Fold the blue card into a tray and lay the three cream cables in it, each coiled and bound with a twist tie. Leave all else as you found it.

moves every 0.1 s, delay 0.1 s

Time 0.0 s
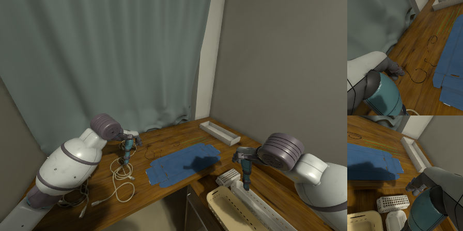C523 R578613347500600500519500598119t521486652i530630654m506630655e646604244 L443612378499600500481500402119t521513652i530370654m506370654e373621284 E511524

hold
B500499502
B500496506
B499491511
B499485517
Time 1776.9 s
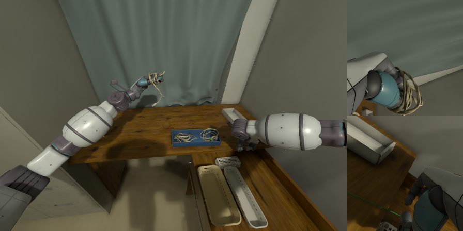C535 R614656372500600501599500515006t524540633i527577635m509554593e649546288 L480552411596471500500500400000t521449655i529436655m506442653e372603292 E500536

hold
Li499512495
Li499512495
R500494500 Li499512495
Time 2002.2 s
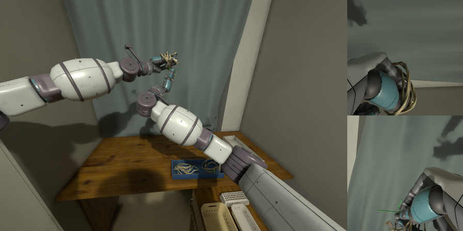C522 R498505417541417537502541591000t520554654i525566656m509554583e562584331 L499490426594466509497468405000t517441650i530441653m506434655e376525311 E500523

Rm500501497
hold
R501499500m500501499
hold
hold
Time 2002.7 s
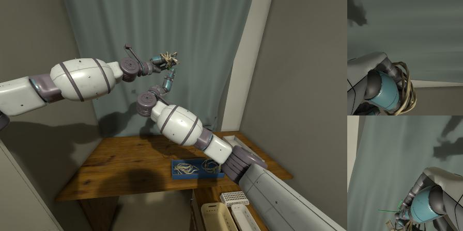C522 R499505417541417537502541591000t520554654i525566656m509555579e562584331 L499490426594466509497468405000t517441650i530441653m506434655e376525311 E500523

hold
R502506501506505490500e512497499 L502503498501499500500
R506512502513509481500e524496498 L504507497501498499500
R509516504516511477500e529496497 L506509497501498499500
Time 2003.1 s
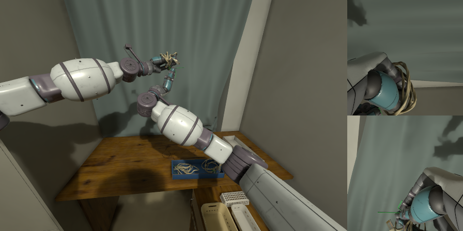C522 R499505416538414533506538592000t520554654i525566656m509556579e564583331 L499491426594466509497468405000t517441650i530441653m506434655e376525311 E500523

R510514503516511476500e527495497 L507509497501498499500
R509512502515511476500e527492497 L505508496501497499500
R508512501514511476500e527490497 L504508496501497499500
R508512500512512475500e526489497 L504508495501497499500
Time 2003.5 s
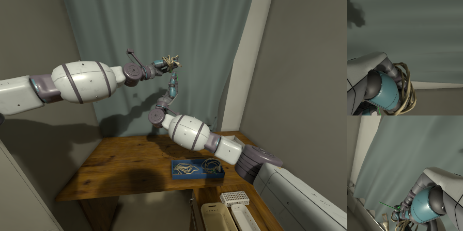C522 R501511416509401509530511595000t520554654i525566656m509556579e575581329 L501495424593464512500470405000t517441650i530441653m506434655e375521309 E500523

R509511500511513475500e527488496 L505508496501497499500e501492498
R510510500511514476500e526487496 L506507496501497499500e502493499
R511512500511515477500e524488496 L506511496500497499500e502493499
R510511499511517478500e521489496 L506509496501497499500e503491499
